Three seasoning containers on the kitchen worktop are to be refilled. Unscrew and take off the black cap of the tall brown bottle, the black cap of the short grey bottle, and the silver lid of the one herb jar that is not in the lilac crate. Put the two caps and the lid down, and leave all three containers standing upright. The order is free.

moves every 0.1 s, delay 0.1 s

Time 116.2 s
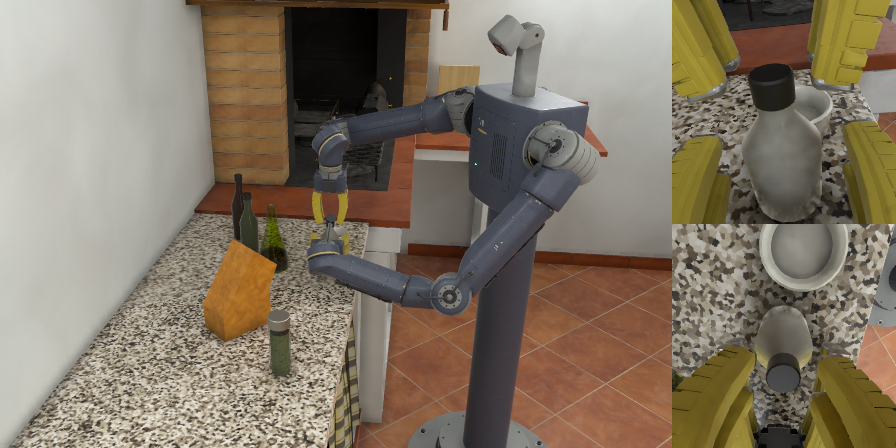C525 R494703693500600500598500480040e500662777 L494719693507524597600500493078e571715608

R500505500500519500500 L501502508
R500503500 L500501505
R500501500 L500500502
hold
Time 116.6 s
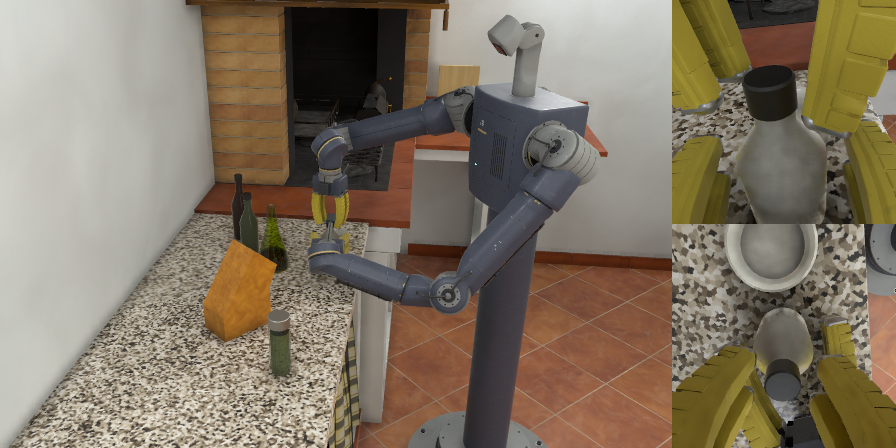C525 R494704693500600500590500457040e501667777 L494720696507524597600501493078e571715611

hold
hold
R500500500500500500460 L500500500500500500460
L500500500500500500460
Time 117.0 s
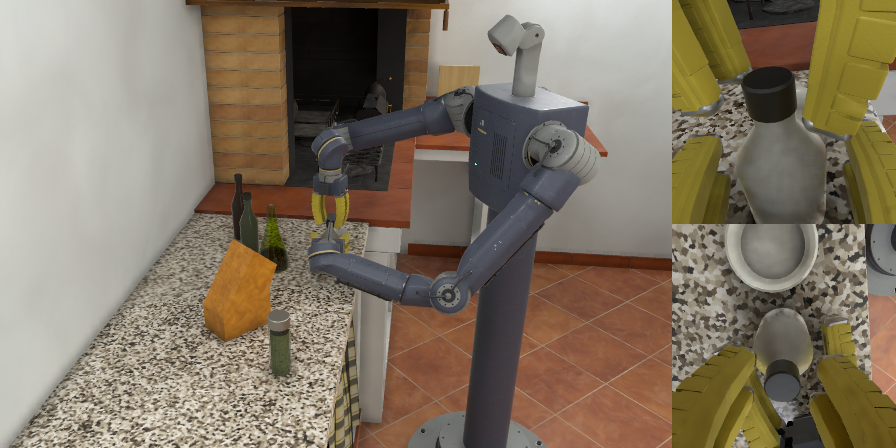C525 R494705693500600500590500457040e501667777 L494720696507524597600501493078e571716611

L500500500500500500460
hold
L500500500500500500460
L500500500500500500460
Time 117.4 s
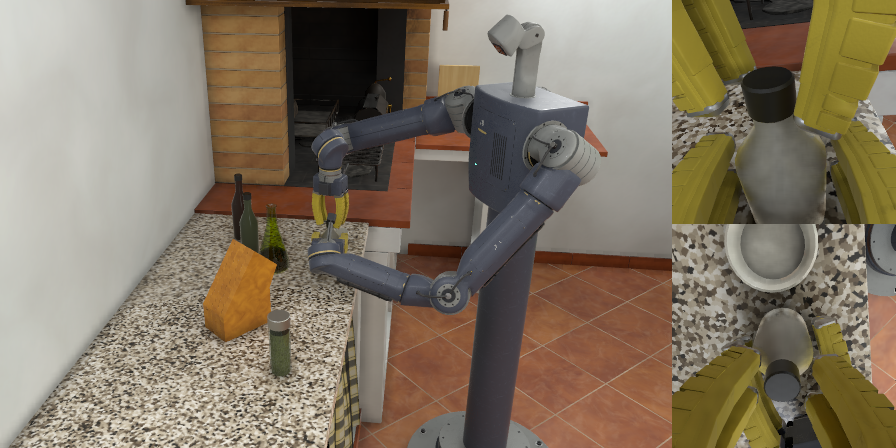C525 R494705693500600500590500457028e501667777 L494720696507524597600501493056e571716611

L500500500500500500460
L500500500500500499490
L500500500500500499490
L500500500500499500490
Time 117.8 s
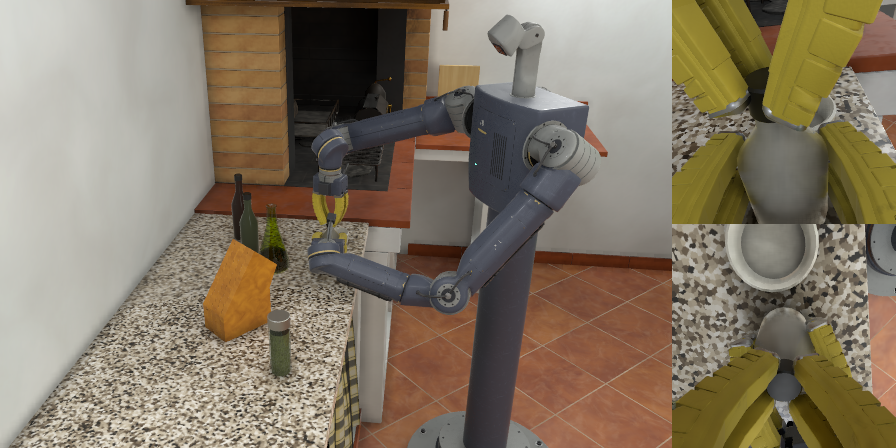C525 R494704693500600500591500458008e501667777 L494720696507524597600500493049e571715611

hold
hold
hold
hold
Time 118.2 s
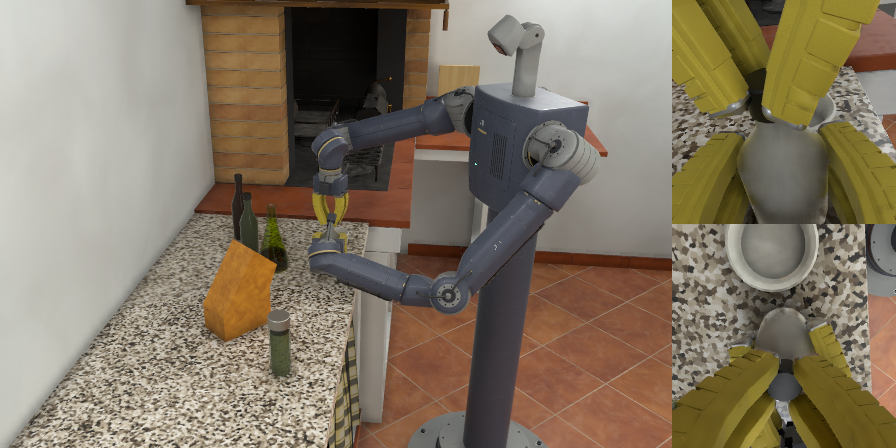C525 R494704693500600500591500458007e501667777 L494720696507525597600501493048e571716611

R500500500500489500500
R500500500500476500500
R500500500500462500500
R500500500500452500500
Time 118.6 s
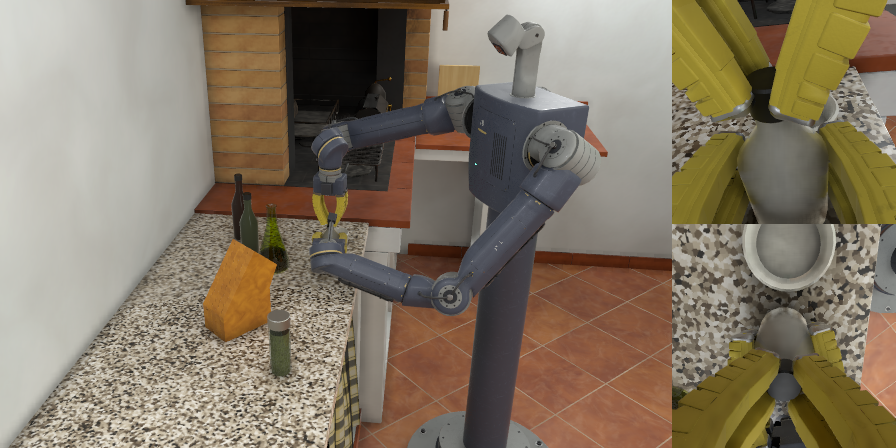C525 R494704693500600500598500480007e501665777 L494720696505525597600501495048e572716611

R500499500500449500500
R500499500500449500500
R500499500500450500500
R500499500500450500500
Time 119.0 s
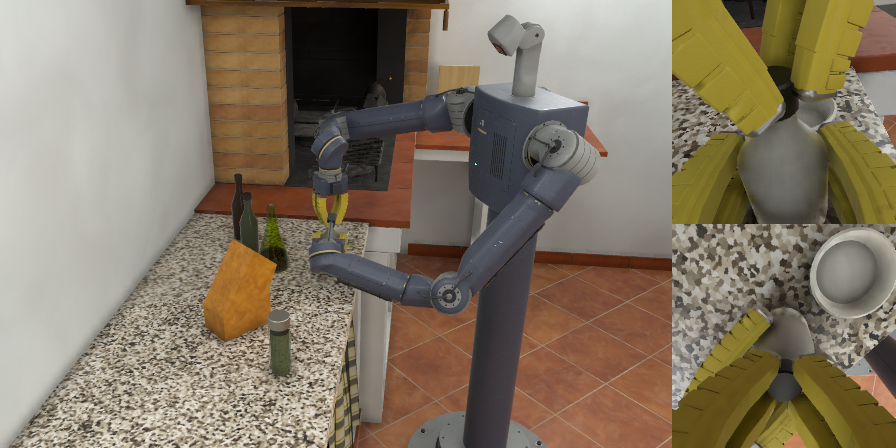C525 R494704693500600500578500562007e498655779 L494720696506525597600501494048e571716611

R500499500500449500500
R500499501500449500500
R500499501499450500500
R500499500499450500500
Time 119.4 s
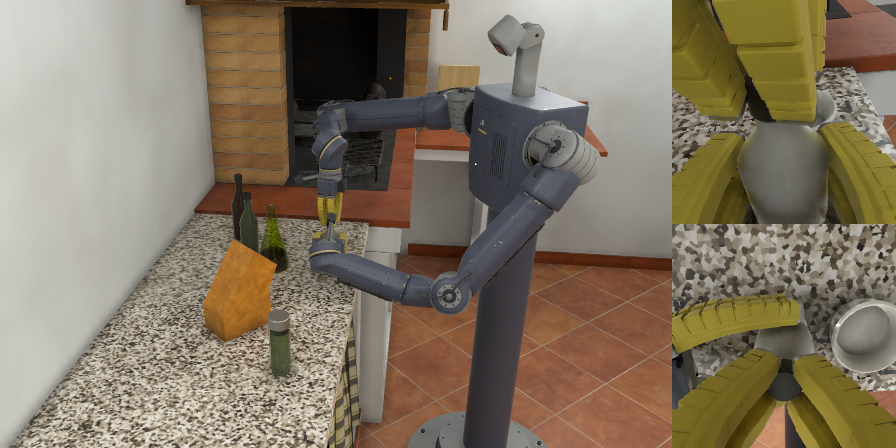C525 R494704693500600500513500599007e497647780 L494720696506525597600501494048e571716611

R500499500500449501500
R500499500500449501500 L500500500
R500499500500449500500
R500499500500449500500
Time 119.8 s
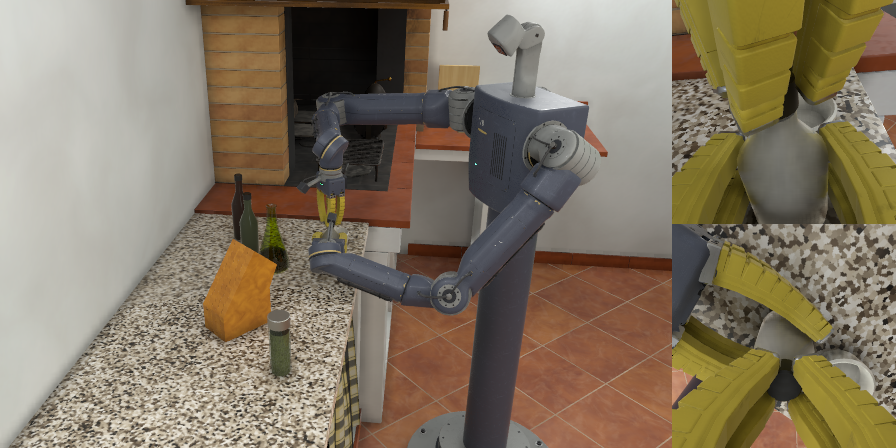C525 R494704693500600500448500585007e496641780 L494720696506525597600501494048e571716611

R500499500500450500500
R500499500500450500500
R500499500500450500500
R500499500500449500500
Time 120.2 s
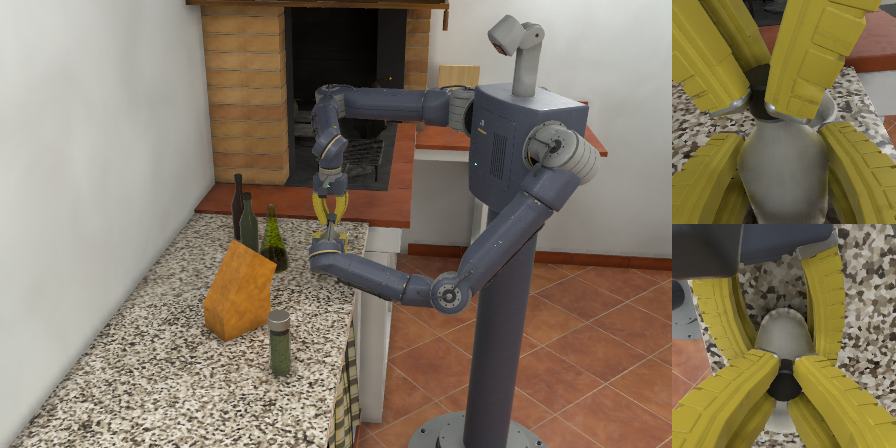C525 R494704693500600500403500525007e495635779 L494720696506525597600501494048e571716611

R500499500500449500500
R500499500500449500500
R500498500500450500500
R500498500500450500500
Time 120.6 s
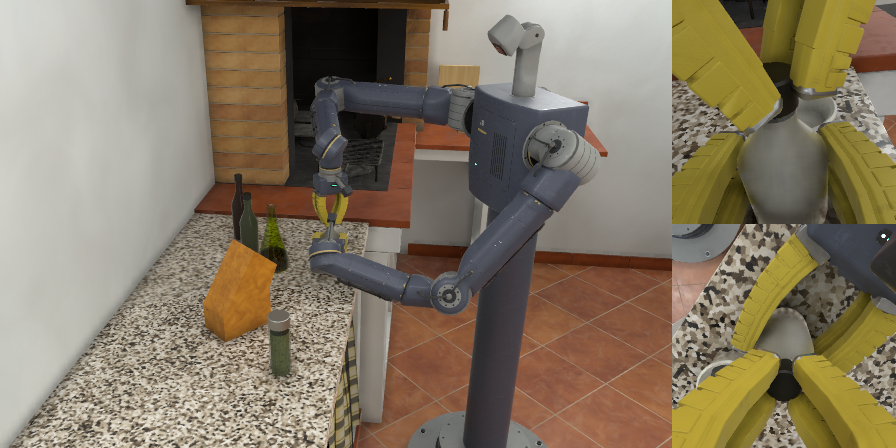C525 R494704693500600500414500450007e495628778 L494720696506525597600501494048e571716611

R500497500500449500500
R500496500500450500500
R500495500500457500500
R500495500500466500500
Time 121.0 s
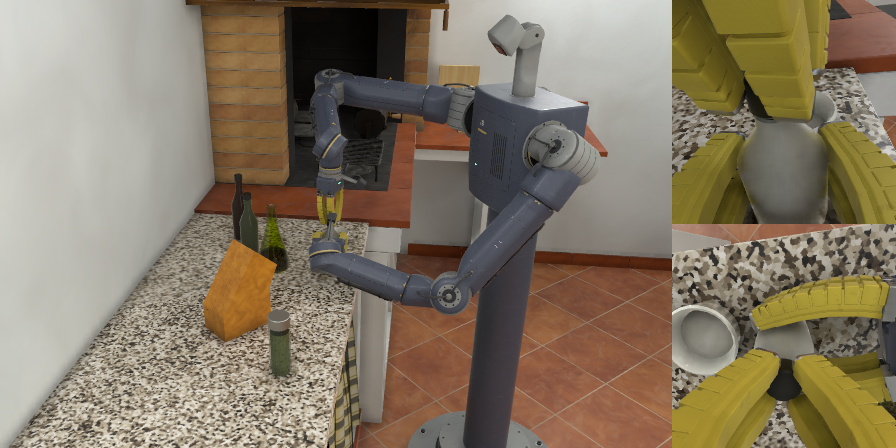C525 R494703693500600500478500403007e495621776 L494720696506524597600501494048e571716611

R500498500500481500500
hold
R500500500500499500500
hold
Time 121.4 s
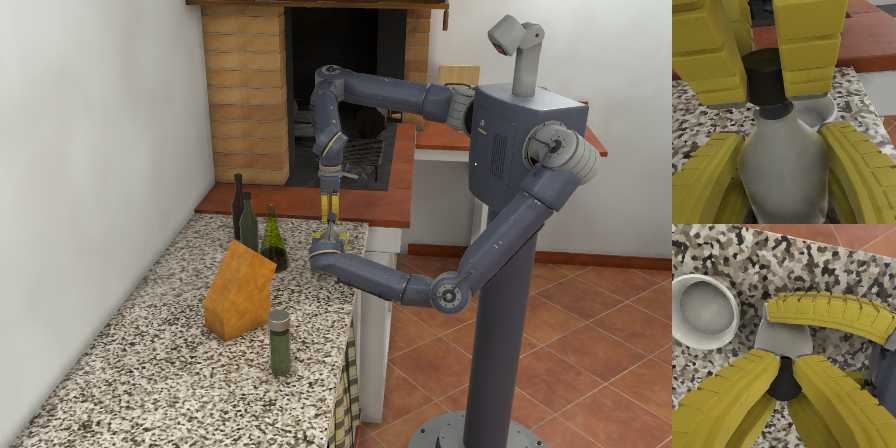C525 R494702693500600500495500400007e495619776 L494720696506525597600501494048e571716611

hold
R499494501500501500500
R496489504500503500500
R486489511500510500500
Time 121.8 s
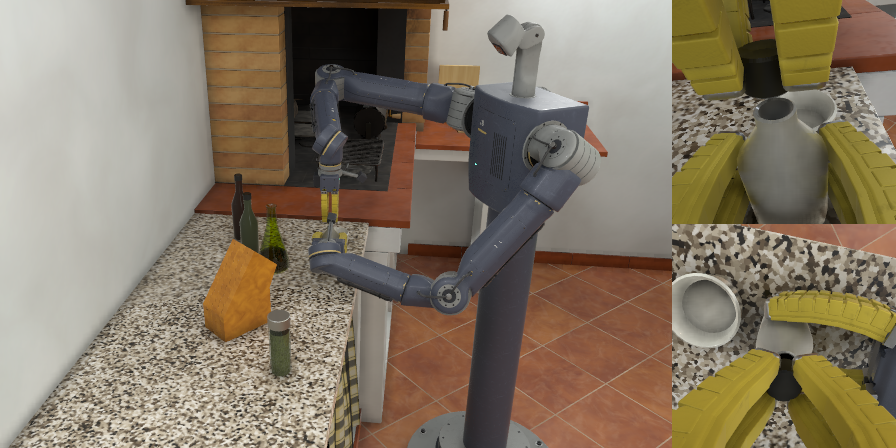C525 R493700694500600500494500400007e495618776 L494720696506525597600501494048e571716611

R476494518500517500500
R470503523500522500500
R469512524500525500500
R468519524500526500500
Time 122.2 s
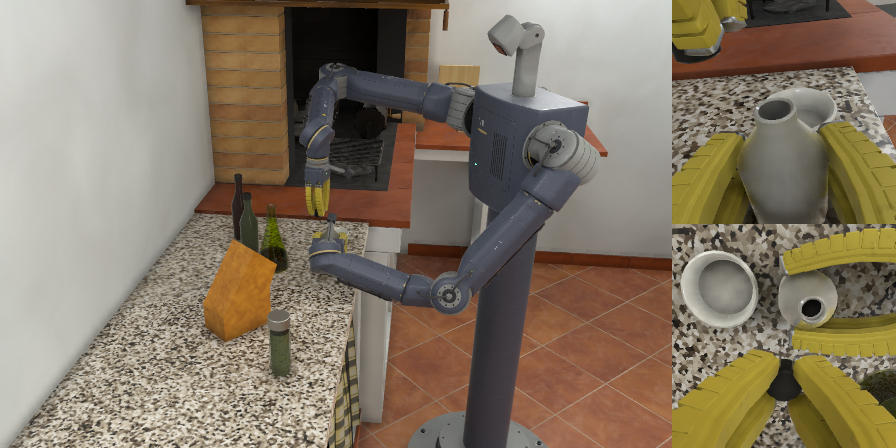C525 R483699702500600500467500406007e498618783 L494720696506525597600501494048e571716611

R469523523500525501500
R472527520501523501500
R476531518501520501500
R483534513500516501500
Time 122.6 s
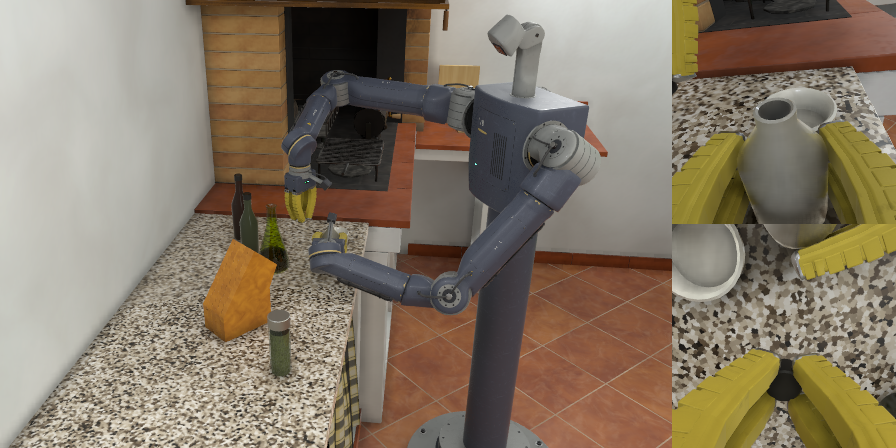C525 R469712712501600500433501426007e500628788 L494720696506525597600500494048e571716611

R489534509500511501500
R494527504500506501500
R498518501
R500512500
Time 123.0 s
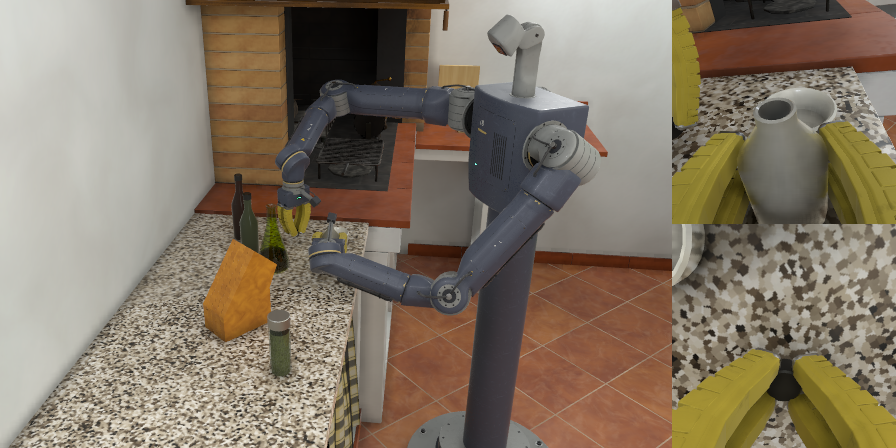C525 R465723715500600500425501434007e500634788 L494720696506525597600500494048e571716611

R500510500
R500507500
R500505500
R500503500
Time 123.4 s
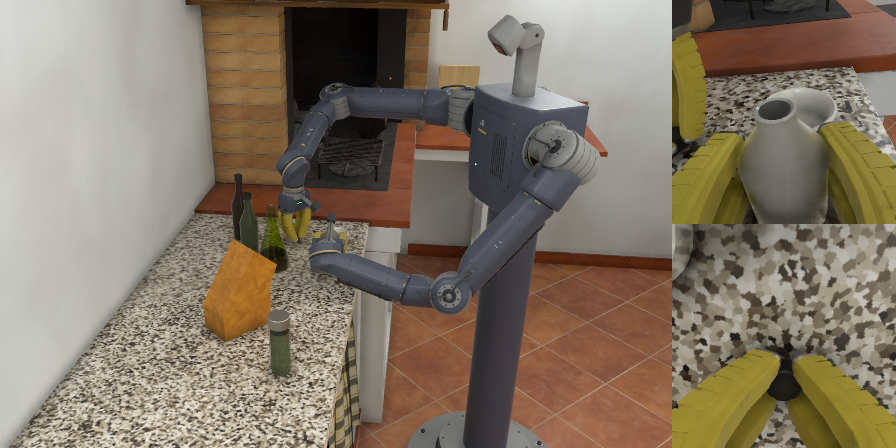C525 R466727715500600500425500434007e499637788 L494720696506525597600501494048e571716611

hold
hold
R500501500500501500537 L500500500501501500539
hold
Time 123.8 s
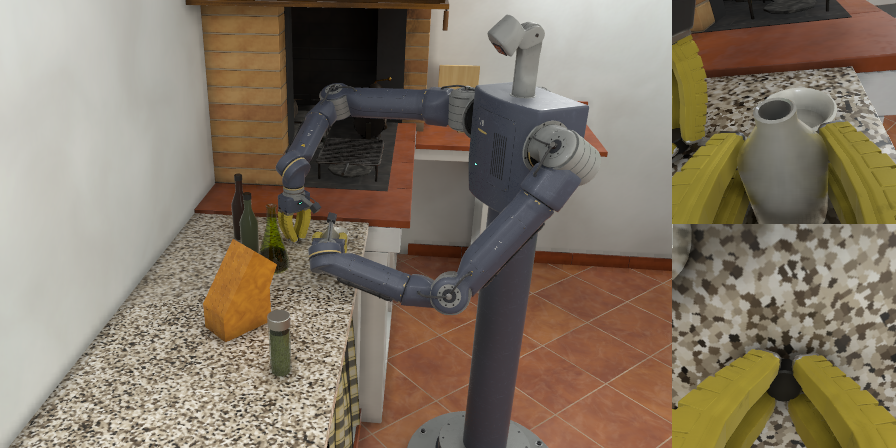C525 R466727715500600500425500434007e499637788 L494720696506524597600501493048e571716611

L500501500500500499500
hold
L500500500
hold
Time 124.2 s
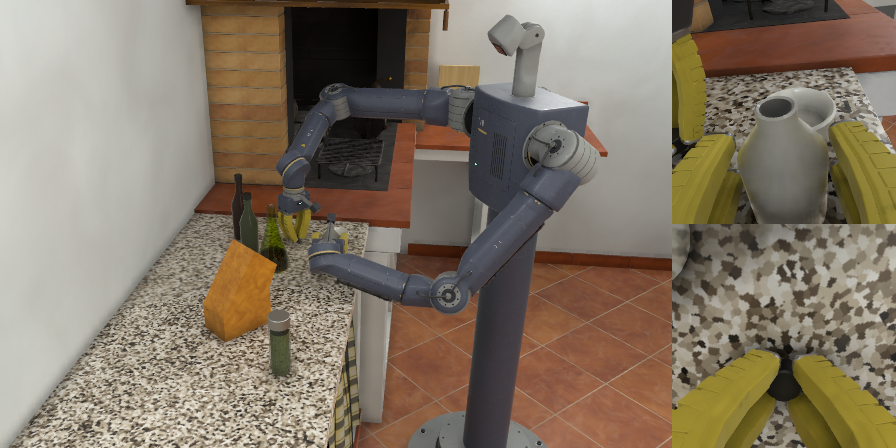C525 R466727715500600500425500434009e499637788 L494720696507524597600500493068e571716611

hold
hold
hold
hold
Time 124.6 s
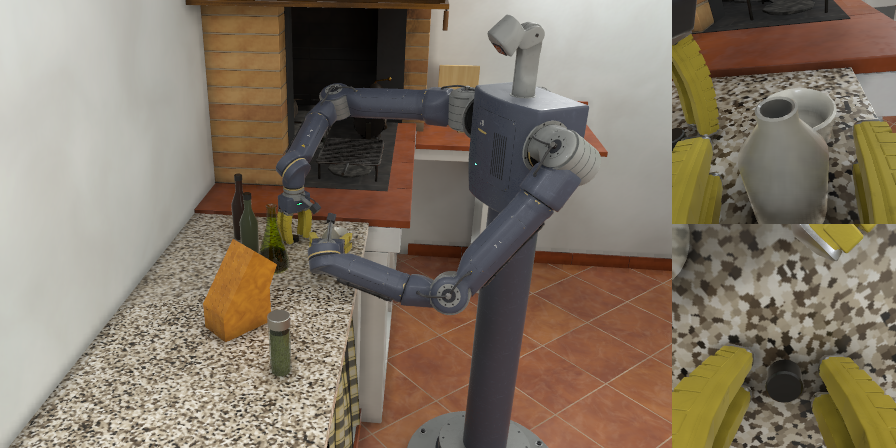C525 R466728715500600500424500434044e499637788 L494720696507524597600500493088e571716611

hold
hold
R500492500 L499498492
R499482501499499500500 L499495483
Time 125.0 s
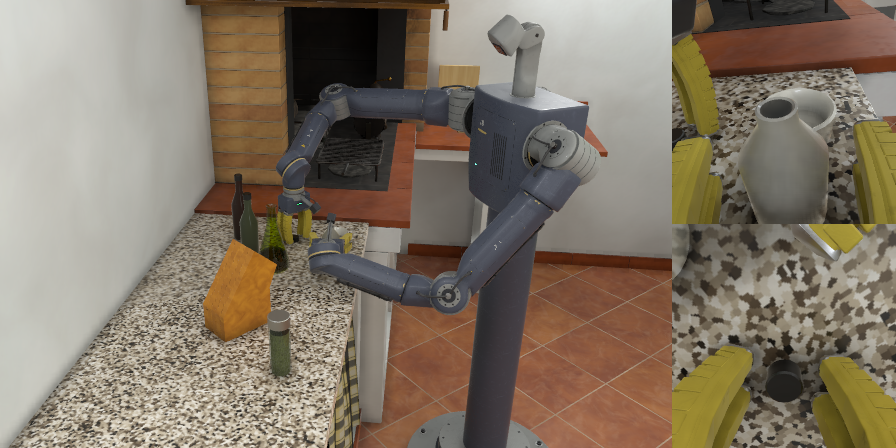C525 R466727715500600500425500434044e499637787 L494720696507524597600500493088e571716611

R495469504498497498500 L499487472
R490462508497495498500 L500479465499500501500e501495475
R485469510490495502500 L501470462496500505500e499491470
R483480511483498507507 L502463464491500509496e495484465
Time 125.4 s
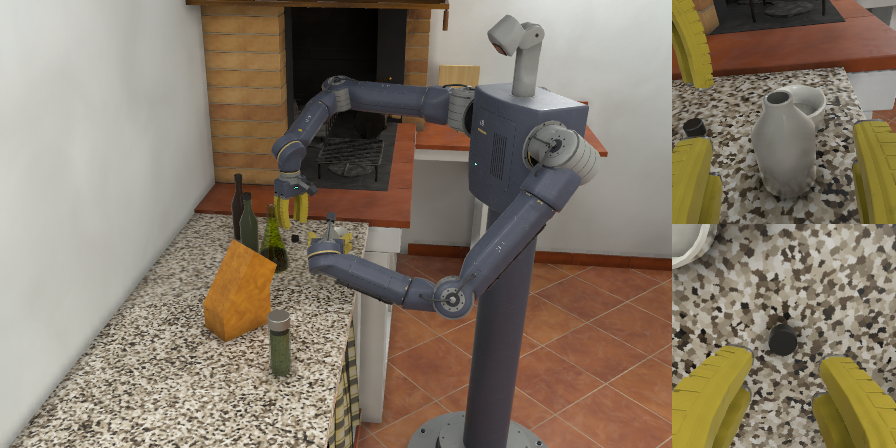C525 R461713718500600492429494430044e503630794 L494711680505527596600503494088e571713599

R483488511479505510500 L502458471487501513500e489476464
R485491509477512510516 L502456476484503515491e483469465
R486493508476516508500 L503456482481504516500e478461468
R486493508475518507526 L502456486480505517494e475454470
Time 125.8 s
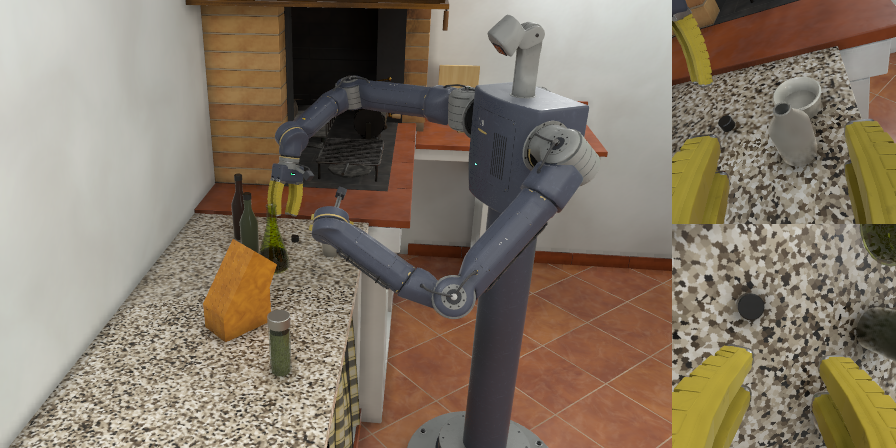C525 R455708721485593466424467444046e512634808 L494694670500546589597520489080e567704587

R487491507474520506500 L502457488479507517500e472447474
R488491508473521505516 L502459489478509516494e471440478
R488491508472521504500 L502460490477511515500e471433482
R489491509472520503508 L501461491477511515496e473430487
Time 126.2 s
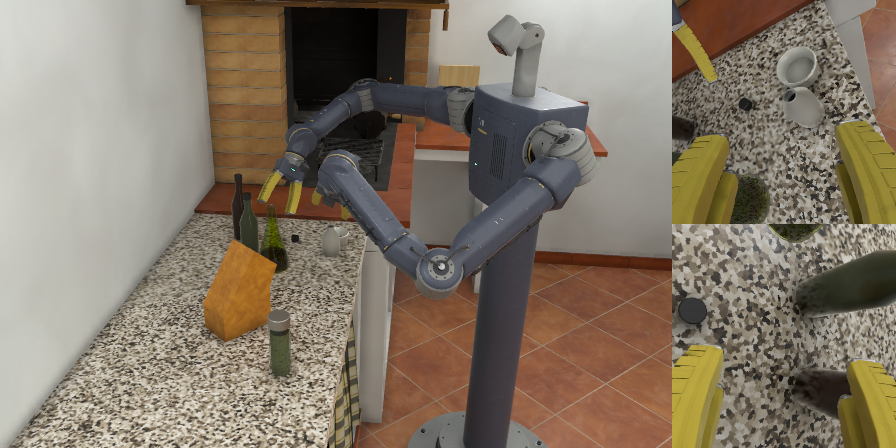C525 R450705725464573442417447485080e525639820 L495676665493572569587538469069e555682575

R491491508474518501500 L501466493479511512500e478435493
R492492508477515500500 L501472495482510509500
R492494507480513500500 L501476495484509507500
R494495505484510500500 L501482497488508505500
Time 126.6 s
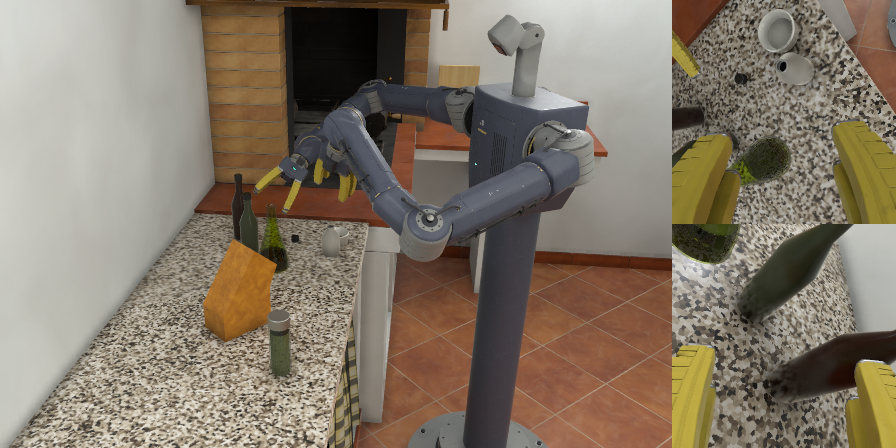C525 R445701728447549431419448526088e534642827 L496662662488588546573539445066e546654572

R497497504489507500500 L501488498492506503500
R497498504491505500503 L500492498493504502497
R498498503492505499500e508516503 L500491499494504502500
R497497503492505499500e510520503 L501491500494504502500
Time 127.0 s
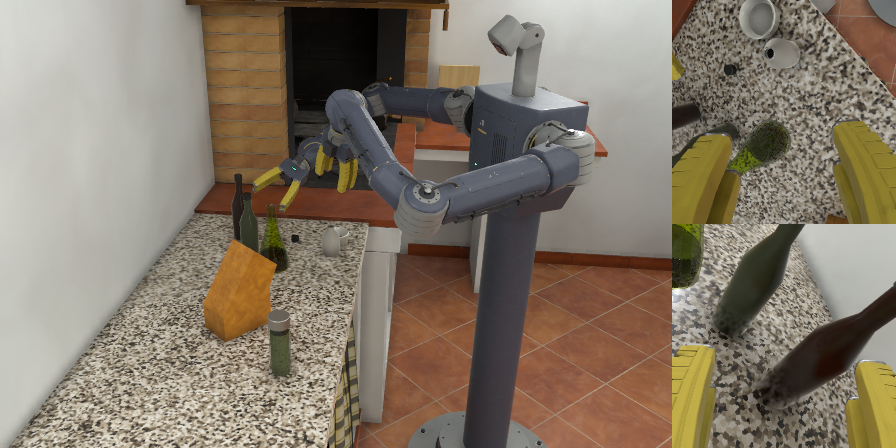C525 R444699730440537429422455542088e536645828 L496656661487593535566535434066e543640572

R497498503492505499500e511522502 L501492499494504502500
R497497504492505500500 L501492498494504502500
R497497504491505499500 L500492498493504502500
R493498507487509494500e512526500 L501490499489507503500
